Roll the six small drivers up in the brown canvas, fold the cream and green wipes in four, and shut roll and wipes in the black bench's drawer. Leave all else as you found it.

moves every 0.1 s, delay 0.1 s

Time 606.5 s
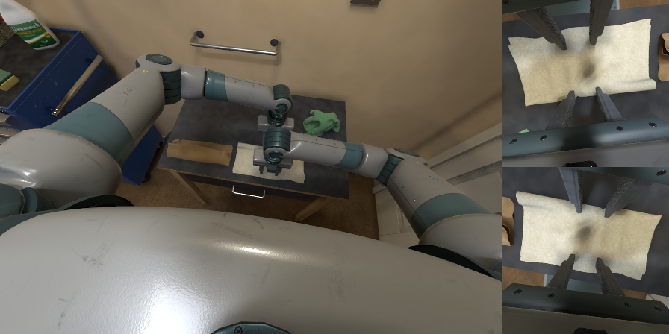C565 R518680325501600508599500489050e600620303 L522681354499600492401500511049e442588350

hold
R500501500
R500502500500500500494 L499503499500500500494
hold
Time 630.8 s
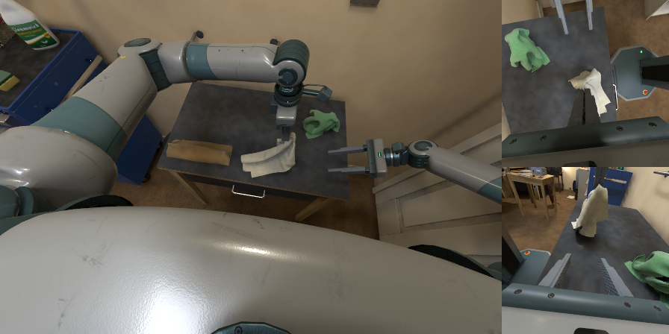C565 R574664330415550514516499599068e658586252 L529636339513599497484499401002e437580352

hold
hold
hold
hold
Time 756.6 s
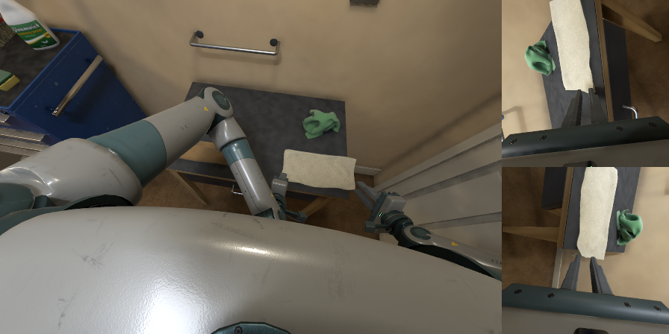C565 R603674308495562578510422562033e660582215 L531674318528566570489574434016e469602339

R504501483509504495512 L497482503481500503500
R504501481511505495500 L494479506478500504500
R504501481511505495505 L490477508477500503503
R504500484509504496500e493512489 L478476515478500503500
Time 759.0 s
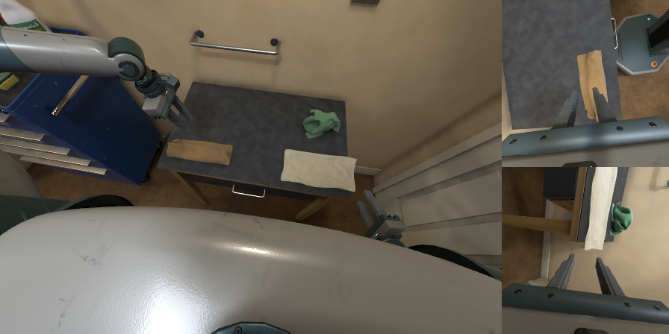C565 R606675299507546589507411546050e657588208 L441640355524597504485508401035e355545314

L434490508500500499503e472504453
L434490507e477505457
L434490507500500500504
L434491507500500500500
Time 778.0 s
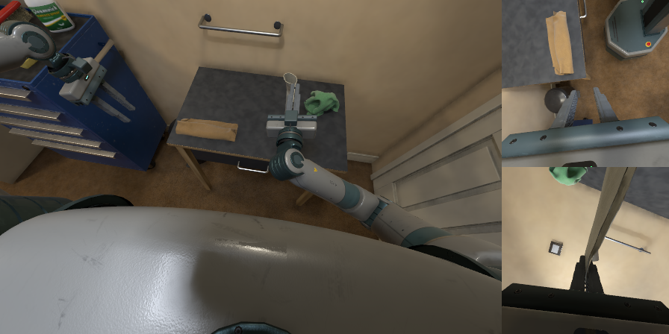C565 R531608367517500599404522517003e593643276 L393634361526597504485508401039e340550283

R474510503499499491500
R474510503498500492500
R474511503498500493500
R474512503498500493500
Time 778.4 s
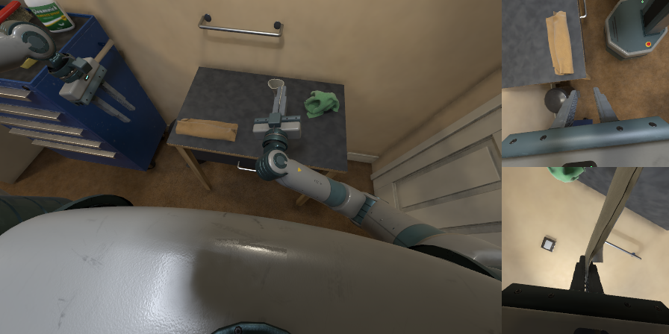C565 R523611369517500599406531516003e587643278 L393634361526597504485508401039e340550283

R474512502499500493500
R475512502499500494500e480500508
R475513502499499495500
R476514503499499496500
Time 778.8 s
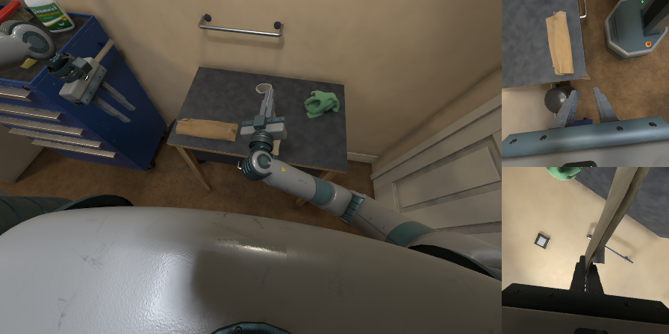C565 R515616370517500599409538516003e580644280 L393634361526597504485508401039e340550283

R476515503
R476516503500500498500
R477516502
R477516502
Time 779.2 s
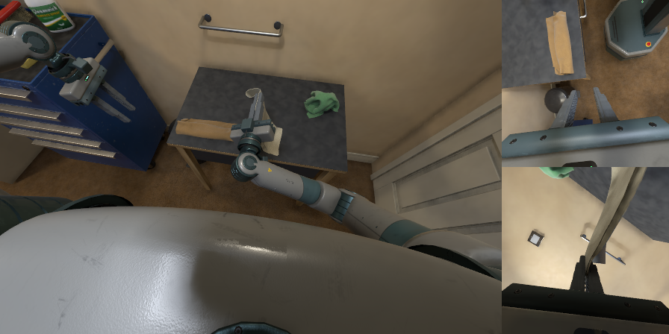C565 R506621371517500599410542515003e573645281 L393634361526597504485508401039e340550283

R478517502
R478517502500499501500
R478518502500499503500
R478518503500499504500
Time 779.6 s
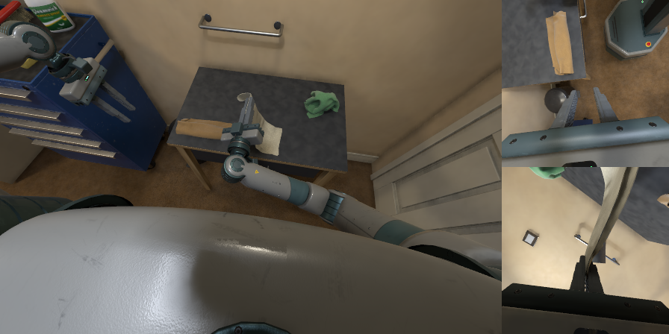C565 R497628372517499599410542515003e565646280 L393634361526597504485508401039e340550283

R479518503500500505500
R479519502501500506500
R480519502501500506500
R480520501501500507500
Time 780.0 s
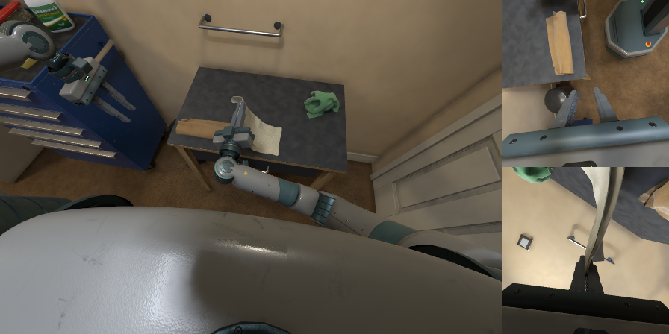C565 R490635374517500599408536516003e557647279 L393634361526597504485508401039e340550283

R481520502501500508500
R482521501501499509500
R484521502501499510500
R485521501501499510500e483499499
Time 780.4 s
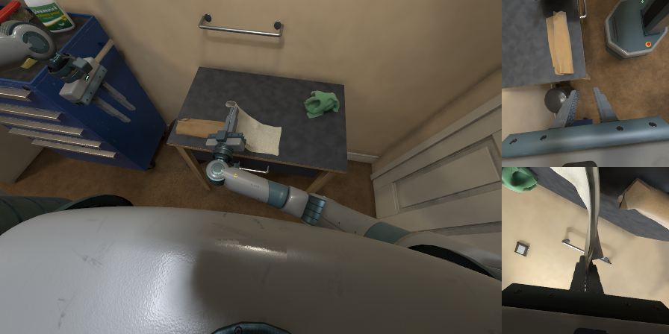C565 R484641375517500599406529516003e552647278 L393634361526597504485508401039e340550283

R486521501501500510500e483498500
R489517500501500508500e486497503
R492512500501500507500e490496505
R496507500e495497505
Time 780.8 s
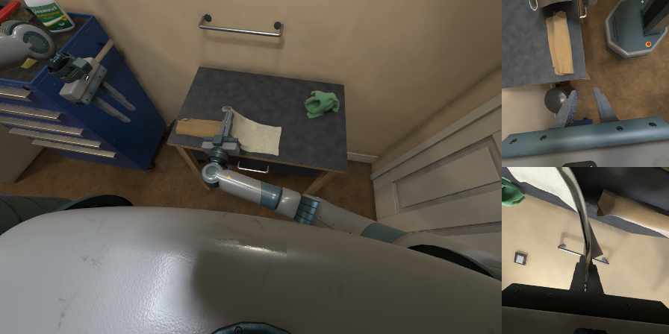C565 R479648375517500599403518516003e547646278 L393634361526597504485508401039e340550283

hold
R500500499
hold
hold
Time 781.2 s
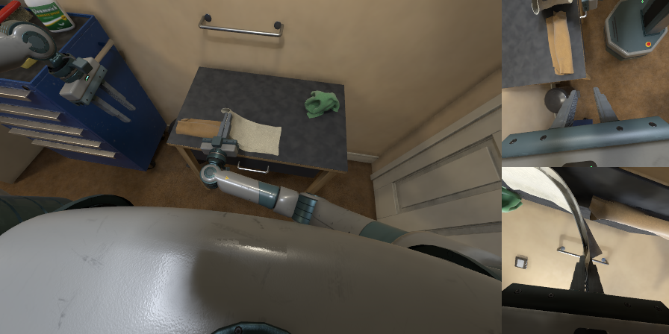C565 R478650375517500599402514516003e546646279 L393634361526597504485508401039e340550283

hold
hold
hold
R501498499
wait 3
R506498498501500502500
R511497497501500505500
R517496496501500508500
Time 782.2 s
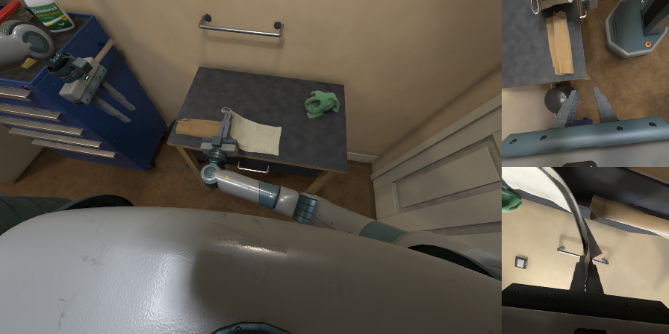C565 R478650375517500599402514516003e547646279 L393634361526597504485508401039e340550283

R521495495500500509500
R523495495501501510500
R524496495501501511500
R523498495501501512500
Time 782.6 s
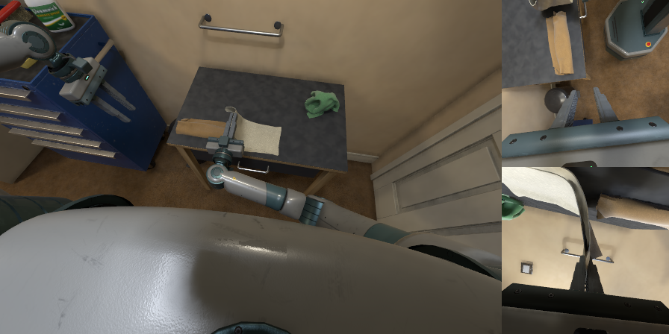C565 R485649374516502599401503516003e554648276 L393634361526597504485508401039e340550283

R522499496501501512500
R521500496501500511500
R521500496501501511500
R520501496502500511500
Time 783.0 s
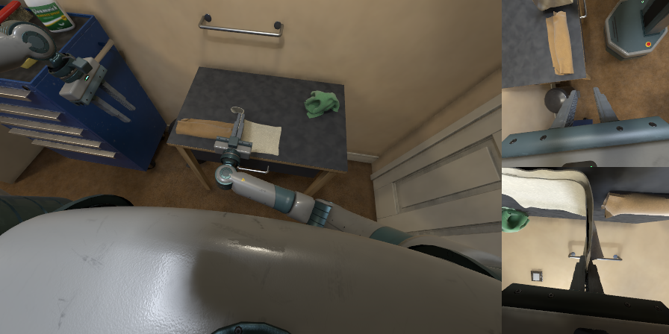C565 R492649373517503599402489517003e560649273 L393634361526597504485508401039e340550283

R520502496502501511500
R519502496502501511500
R519503496501501511500e515501495
R518504496501501512500
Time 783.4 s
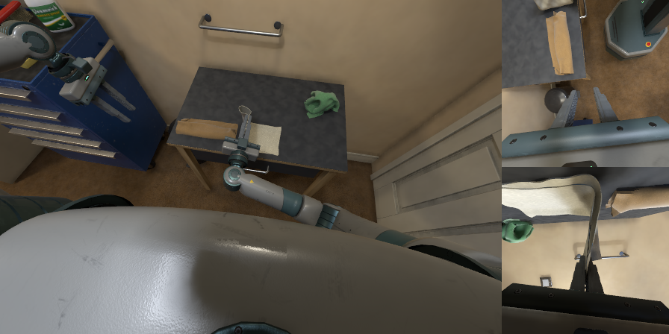C565 R499650372517504598404476517003e565650270 L393634361526597504485508401039e340550283

R517505496501500512500
R517506496501500511500
R517506496501500511500
R518506496501501511500
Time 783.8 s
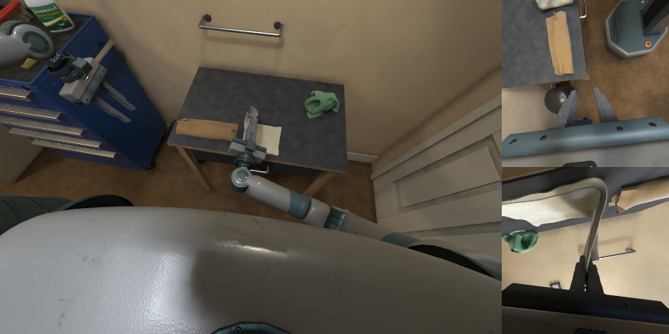C565 R504651371517505598408465517003e569651268 L393634361526597504485508401039e340550283

R518507497501501512500
R518508497502501512500
R518509496502501511500
R519510496501501511500
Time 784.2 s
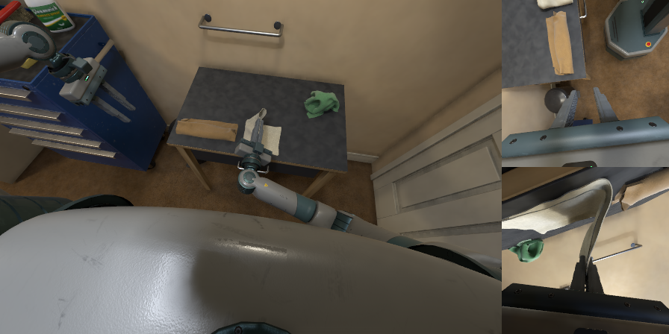C565 R509654371517506598414453518003e574652265 L393634361526597504485508401039e340550283

R518510496501501511500
R519512496501501511500
R518512496501501511500
R518512496501501511500
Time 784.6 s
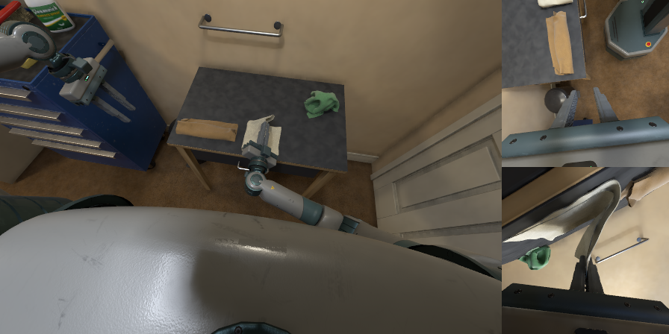C565 R516658369517507598422441518003e579652260 L393634361526597504485508401039e340550283

R518512497501501512500
R517512497501501512500
R516513496501501511500e512499494
R515513496501501511500
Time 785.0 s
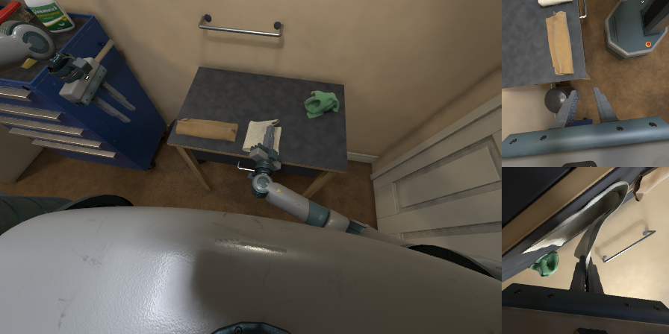C565 R522663369517509598431430518003e583652257 L393634361526597504485508401039e340550283

R515512496501501511500
R514512497501501512500
R514511497501501512500
R512510498501501511500
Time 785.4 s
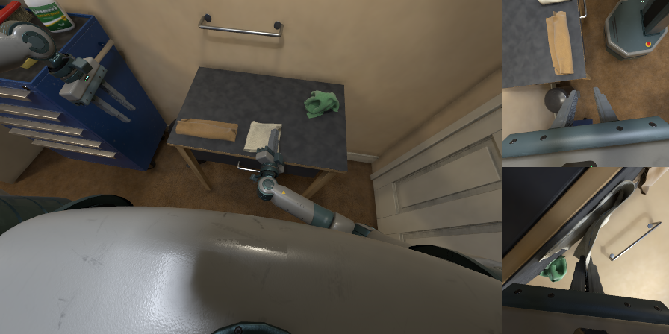C565 R526667368517510598439423518003e586652255 L393634361526597504485508401039e340550283

R510509498501501511500
R508509498501501511500
R507509498501501511500
R507508498501501511500
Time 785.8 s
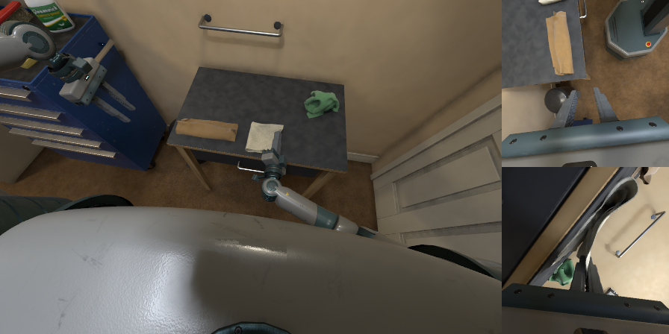C565 R529670368517511598450415518003e587652253 L393634361526597504485508401039e340550283

R506507498501502511500
R505505498501501510500
R504504498501501507500
R503502498500500504500
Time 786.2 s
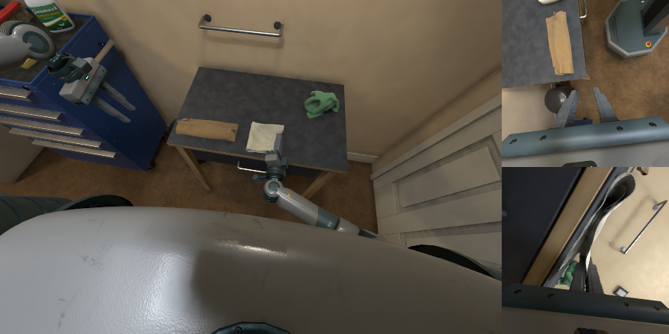C565 R531673367517512598462409517003e588652251 L393634361526597504485508401039e340550283

R502501499500500502500
hold
hold
hold
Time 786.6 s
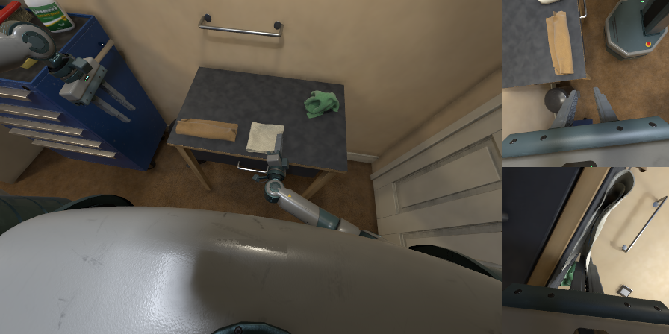C565 R532674367516512598465408517003e588652251 L393634361526597504485508401039e340550283

R500497499500500499514
R499496499500500498513
R499495499500500498500
R499495499500500498500
R500496499499500496500
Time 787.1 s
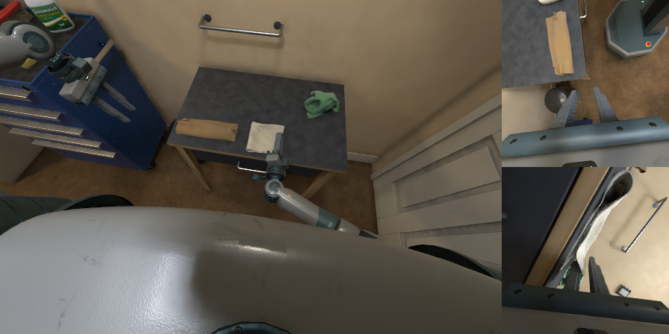C565 R531673367517512598463409517016e588652251 L393634361526597504485508401039e340550283

R502498499499499494500
R503499499498499491500
R504500499498498488500
R504500499498498486500
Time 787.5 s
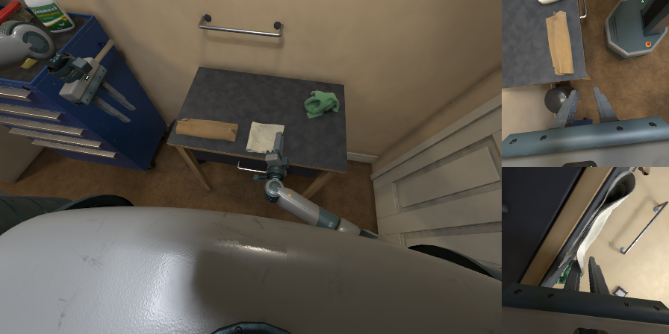C565 R532672367517512598456412519016e589652251 L393634361526597504485508401039e340550283

R505500498498498486500e507497507
R506499498498498486500
R508498498498498486500
R514496497497498485500
